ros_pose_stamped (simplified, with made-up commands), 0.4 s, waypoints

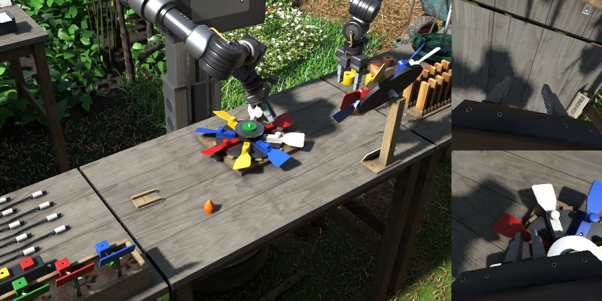R 326 94 83, 35 37 -86, 73 -69 0, 18. L 350 400 145, 1 0 -100, 99 15 1, 64. Base. Camera 1664 -814 1119, -71 38 -59, 48 88 0
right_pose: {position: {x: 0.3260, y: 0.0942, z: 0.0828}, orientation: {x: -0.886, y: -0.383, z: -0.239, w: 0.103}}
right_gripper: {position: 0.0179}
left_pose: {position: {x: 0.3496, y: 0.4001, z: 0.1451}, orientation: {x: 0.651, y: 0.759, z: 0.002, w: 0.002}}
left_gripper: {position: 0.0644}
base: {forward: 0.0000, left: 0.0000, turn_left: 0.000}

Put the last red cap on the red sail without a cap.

right_pose: {position: {x: 0.3262, y: 0.0944, z: 0.0800}, orientation: {x: -0.886, y: -0.383, z: -0.239, w: 0.103}}
right_gripper: {position: 0.0002}
left_pose: {position: {x: 0.3496, y: 0.4000, z: 0.1450}, orientation: {x: 0.651, y: 0.759, z: 0.002, w: 0.002}}
